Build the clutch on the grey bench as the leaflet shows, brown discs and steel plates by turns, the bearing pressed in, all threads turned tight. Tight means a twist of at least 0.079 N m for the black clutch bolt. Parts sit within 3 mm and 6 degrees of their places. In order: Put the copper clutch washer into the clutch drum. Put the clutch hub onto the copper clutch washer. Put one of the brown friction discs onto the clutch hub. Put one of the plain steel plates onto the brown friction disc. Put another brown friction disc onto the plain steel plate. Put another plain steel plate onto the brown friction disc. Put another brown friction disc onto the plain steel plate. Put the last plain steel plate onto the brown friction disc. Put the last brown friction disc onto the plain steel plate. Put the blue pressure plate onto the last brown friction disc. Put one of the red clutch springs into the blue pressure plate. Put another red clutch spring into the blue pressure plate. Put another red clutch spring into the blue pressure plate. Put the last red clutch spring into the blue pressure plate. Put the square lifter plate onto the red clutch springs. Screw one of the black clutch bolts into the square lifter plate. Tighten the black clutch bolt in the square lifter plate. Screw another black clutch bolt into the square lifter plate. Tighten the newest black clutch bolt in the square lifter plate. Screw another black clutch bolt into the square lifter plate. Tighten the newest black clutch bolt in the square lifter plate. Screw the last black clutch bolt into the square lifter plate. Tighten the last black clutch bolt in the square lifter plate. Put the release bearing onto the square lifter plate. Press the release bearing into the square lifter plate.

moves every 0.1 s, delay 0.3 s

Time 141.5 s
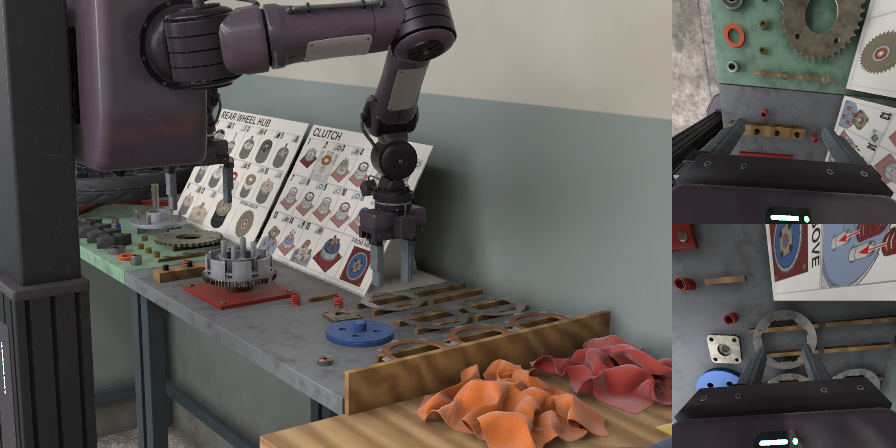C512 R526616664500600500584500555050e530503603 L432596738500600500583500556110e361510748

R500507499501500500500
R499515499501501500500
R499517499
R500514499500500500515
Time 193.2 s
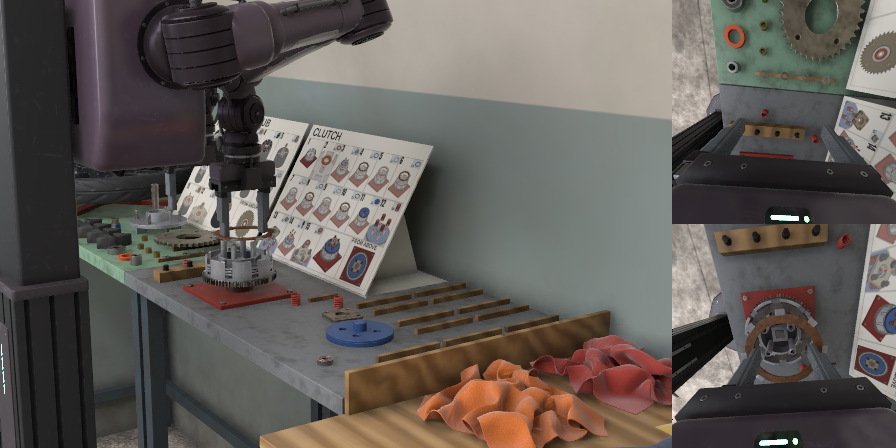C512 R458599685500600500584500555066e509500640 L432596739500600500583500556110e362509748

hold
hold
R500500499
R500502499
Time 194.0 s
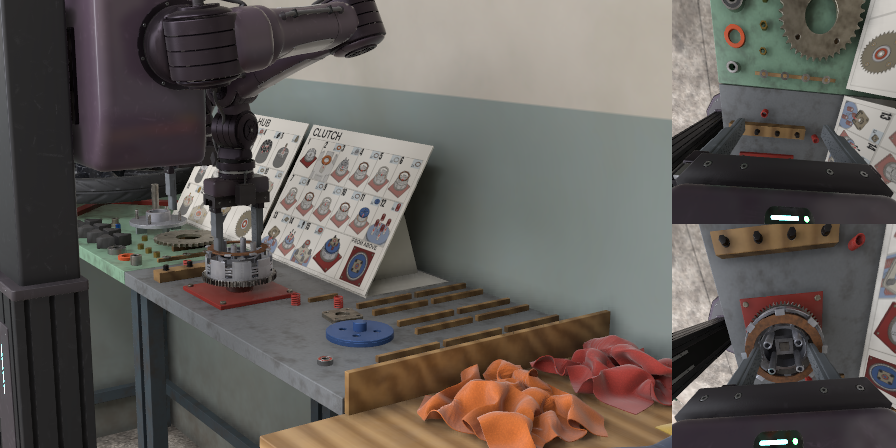C512 R456606686500600500584500555066e507504643 L432596738500600500583500556110e362509748

hold
R500500499
R500500499501500500490
hold
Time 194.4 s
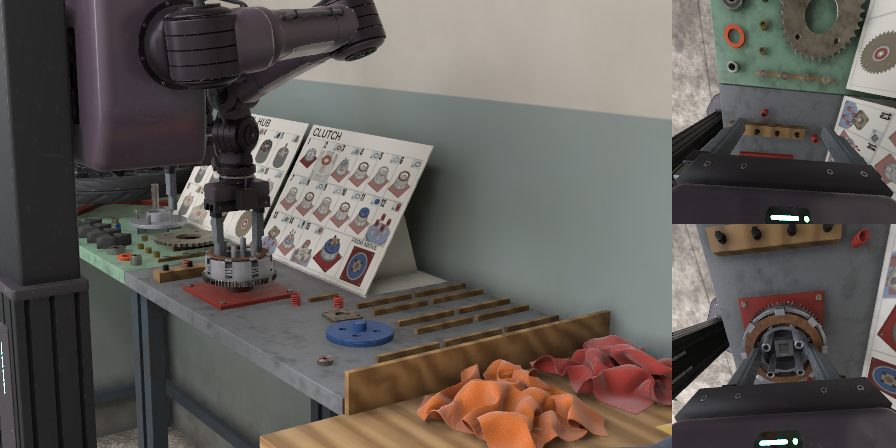C512 R457608685500600500584500555066e507505643 L432596739500600500583500556110e362509748

R500499498500500500500
hold
R500499499
hold
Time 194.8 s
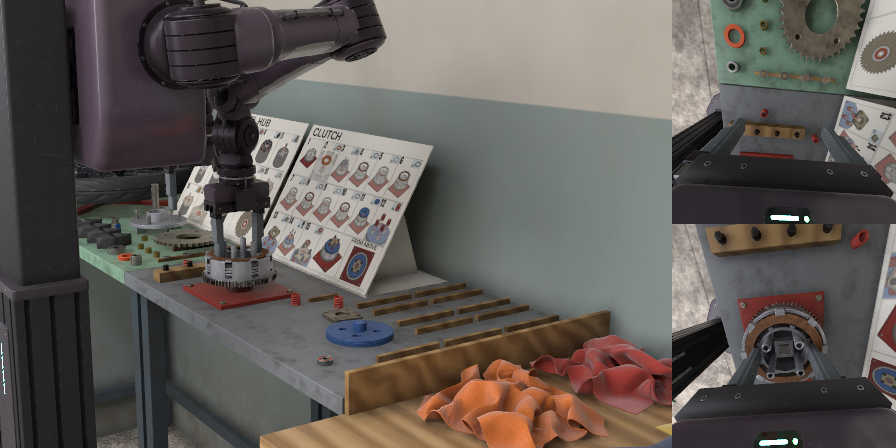C512 R457608686500600501584500555064e507505643 L432596738500600500583500556110e362509748

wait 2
R500490499
R500481498500500500482
R503479494
R508481488
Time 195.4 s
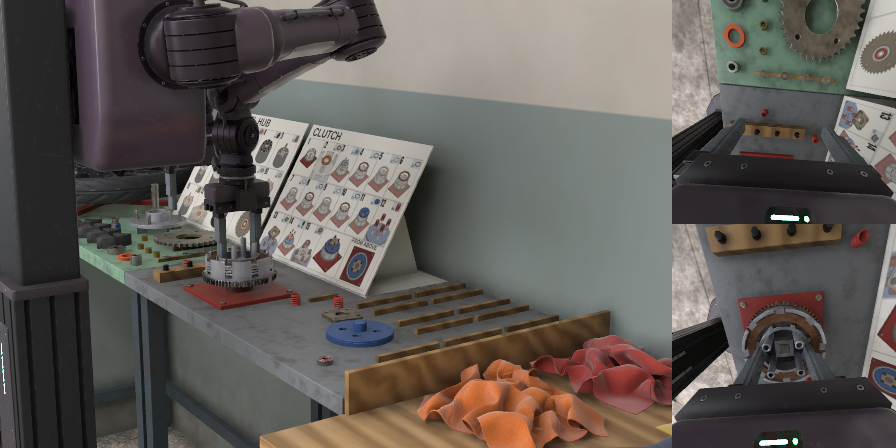C512 R457607685500600500583500555056e507505643 L432596739500600500583500556110e362509748

R517486480e516487481
R525493471e523489472
R530501464e527495465
R533507460e526498461
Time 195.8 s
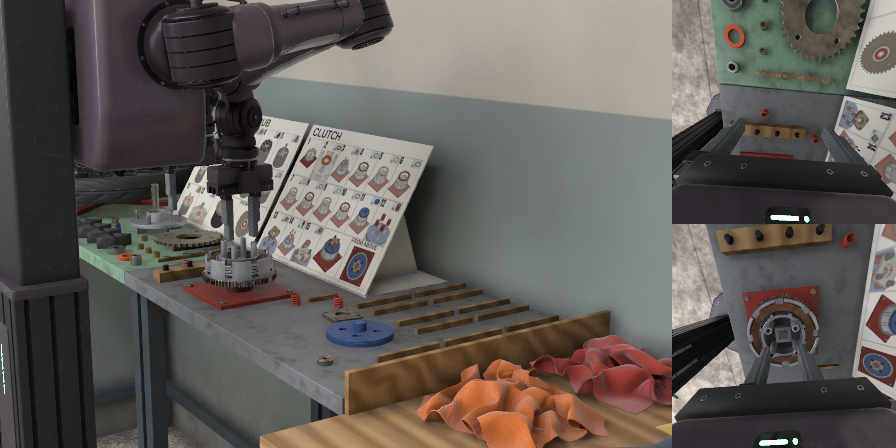C512 R459599682500600501584500555038e510501639 L432596739500600500583500556110e362509748

R534509460500499500500
R534510460
R534511460
R534511460e514500453
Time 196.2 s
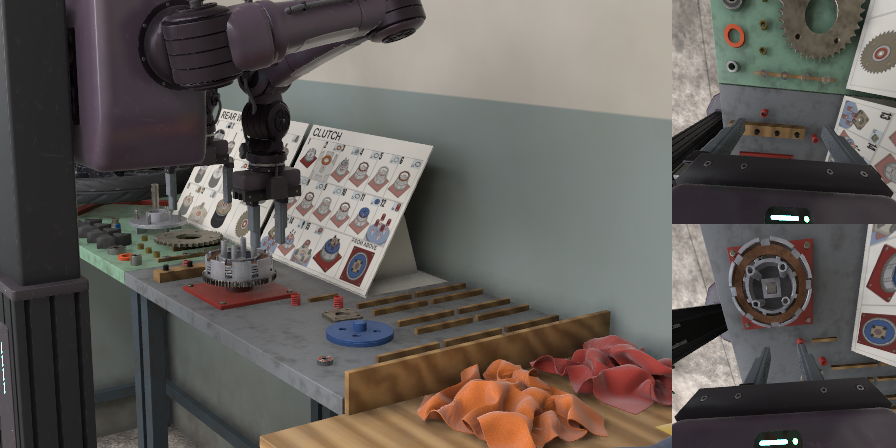C512 R473600666500600501583500555038e521498624 L432596738500600500583500556110e362510748

R534511460
R534511461
R533511460e504513441
R533511461e499520439
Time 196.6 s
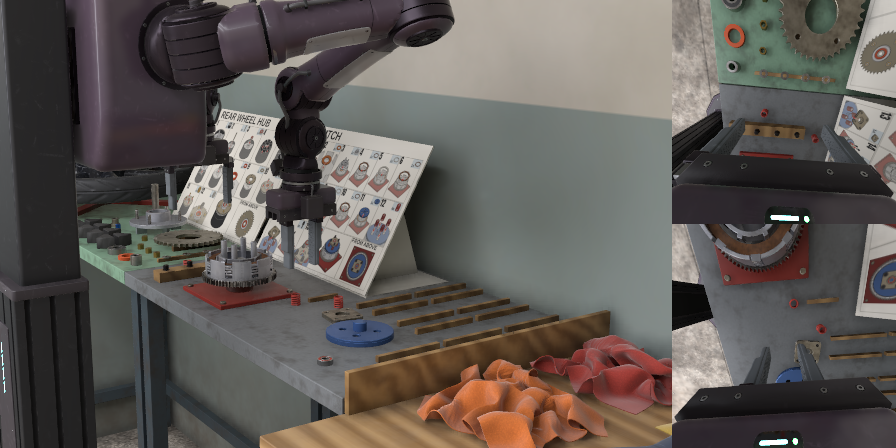C512 R489605649500600501583500556038e529498603 L432595738500600500583500556110e362510748

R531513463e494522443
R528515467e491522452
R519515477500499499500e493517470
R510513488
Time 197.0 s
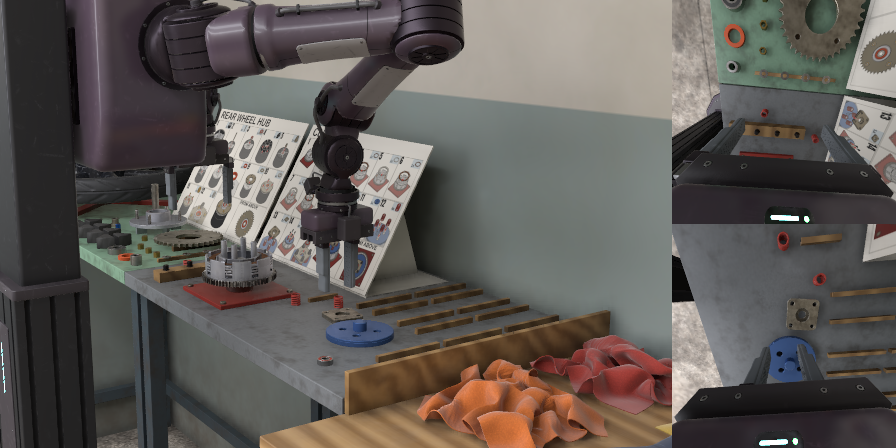C512 R503610632499600501583500556038e531503576 L432596738500600500583500556110e361510748

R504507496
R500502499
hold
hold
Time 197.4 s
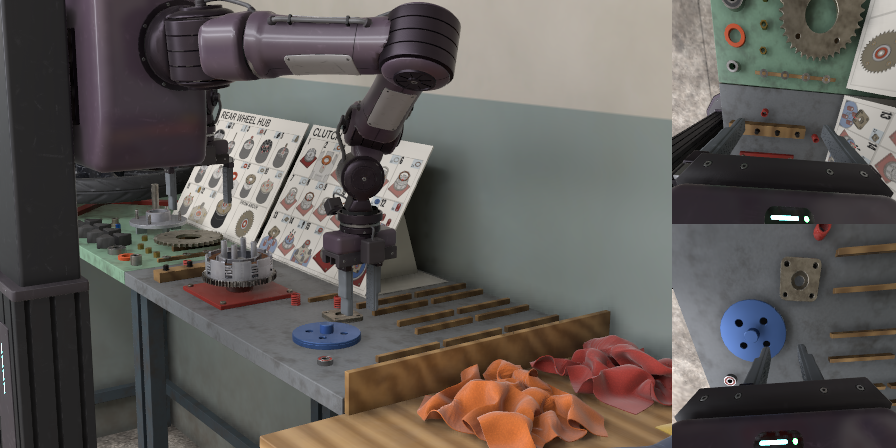C512 R511616624500600501582500557038e528510561 L432595738500600500583500556110e362510748

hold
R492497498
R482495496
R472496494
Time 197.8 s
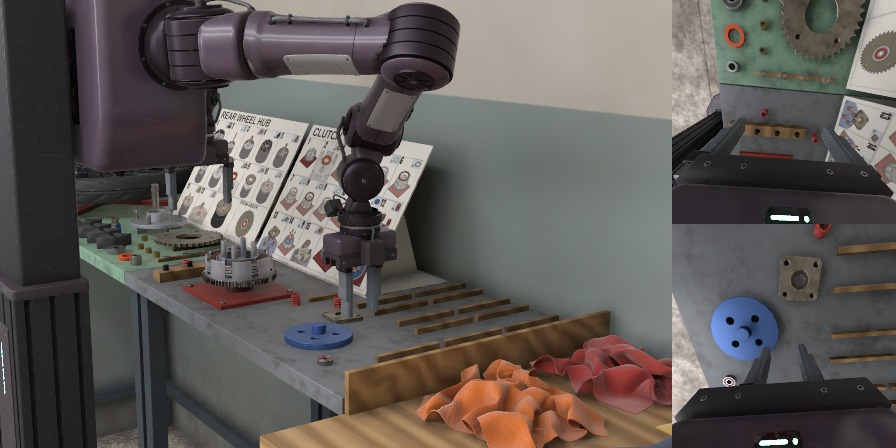C512 R511616624500600501583500556038e527510561 L432595738500600500583500556110e362510748

R465498493
R470501494
R480503495499500500500
R489502497
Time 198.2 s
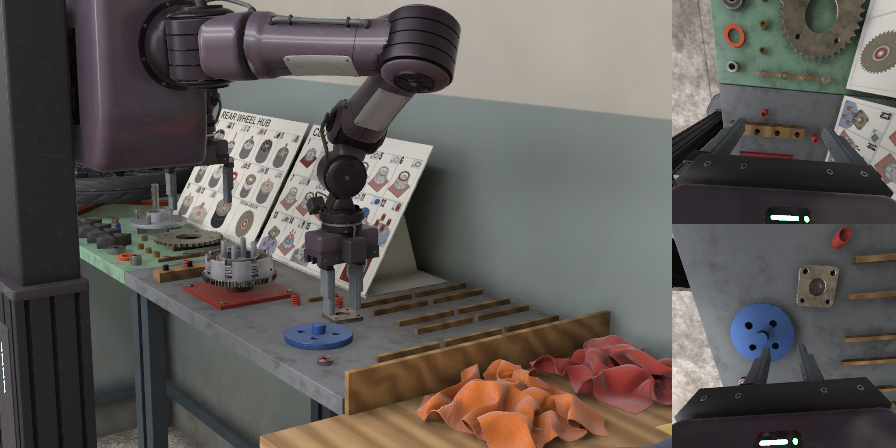C512 R502615622500600501583499556038e528511561 L432596738500600500583500556110e362510748

hold
hold
hold
R500507499501501501500
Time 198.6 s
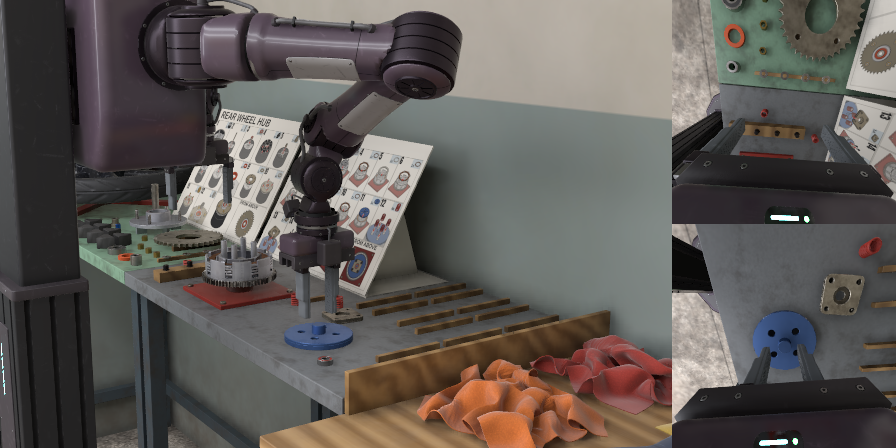C512 R494616621500600500583500556038e529513565 L432596738500600500583500556110e362510748

R501514499501502501500e498511495
R501516498e498513498
R500513499e499510501
R500508499
hold
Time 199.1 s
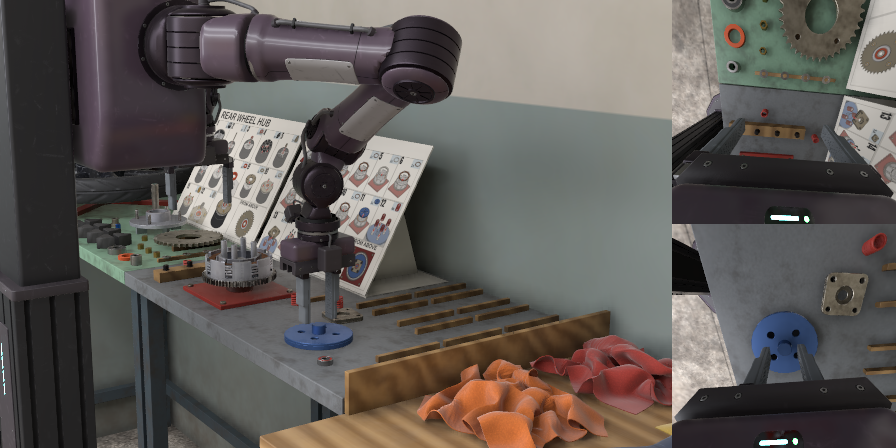C512 R494619621499600500583500555038e528515564 L432596738500600500583500556110e362510748

hold
R499499500500500500462
hold
hold
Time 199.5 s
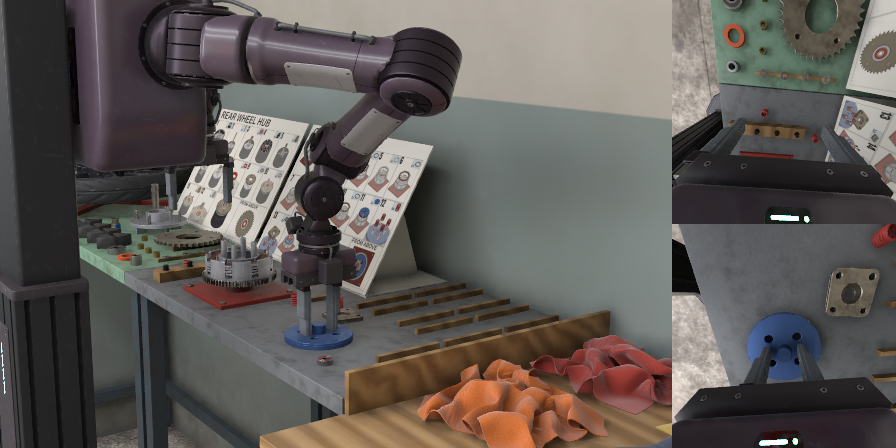C512 R495623620499600500584500555038e528518563 L432596738500600500583500556110e362510748

hold
hold
hold
hold
